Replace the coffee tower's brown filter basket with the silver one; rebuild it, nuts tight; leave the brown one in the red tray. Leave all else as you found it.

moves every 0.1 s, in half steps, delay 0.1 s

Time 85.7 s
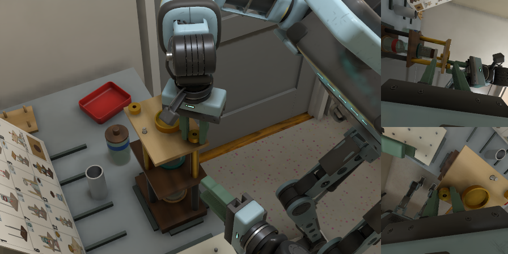C549 R503695414500600500402500519025e503653491 L507698390437500578500400500036e611716319

R496502505500382500500e492518497
R494502504502382501500
R494502504502382501500
R495502503502382501500e495516496
R495502503502382501500
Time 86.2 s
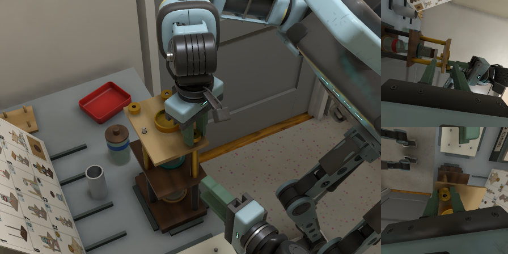C549 R503695414501600500450500414025e501659489 L507698390437500578500400500036e611716319

R494502504500382500500e494516498
R492502504500382500500
R492502504501382503500e497512497
R495502503501390503500
R495502503502432501500
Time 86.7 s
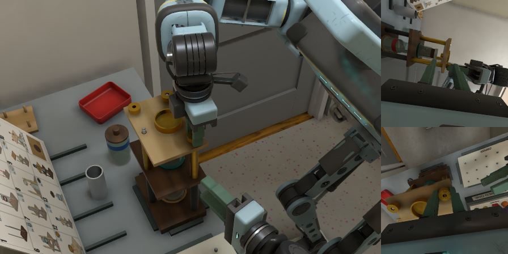C549 R503695414500600500546500411025e500662488 L507699390437500578500400500036e611716319

R494502504502476501500
hold
hold
R497500501500500500500
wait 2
R497500501
R500500500
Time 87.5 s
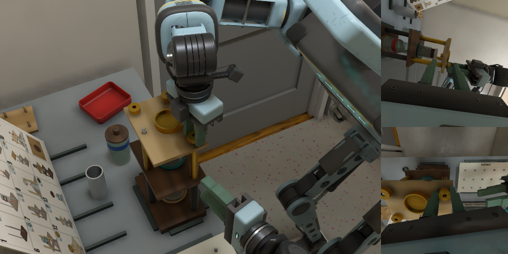C549 R503695414501600500563500422025e499664487 L507698390437500578500400500036e611716319

hold
hold
hold
R499500502500508500510
R497500503500550500507e504482508
R495500503500596500500
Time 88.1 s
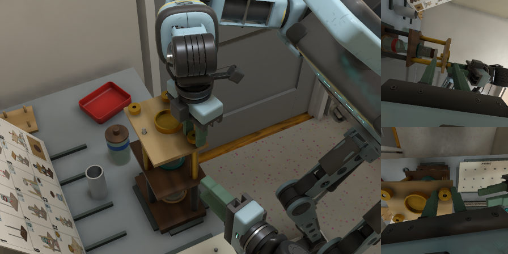C549 R503695414501600500557500418035e499664487 L507699390437500578500400500036e611716319

R497500501499614502500e505480510
R497500501500618500500
R500500500500618500500
R500500500500618500500e506480506
R500500500500618500500
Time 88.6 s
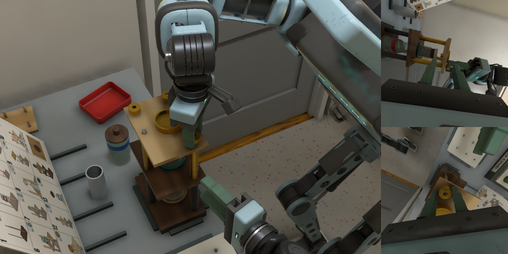C549 R502695414500600500444500417032e501657490 L507699390437500578500400500036e611716319

R500500500500618500500e509478505
R500500500500616500500
R500498500500616500500
R500500500500618500500e509478503
R503500499500618500500
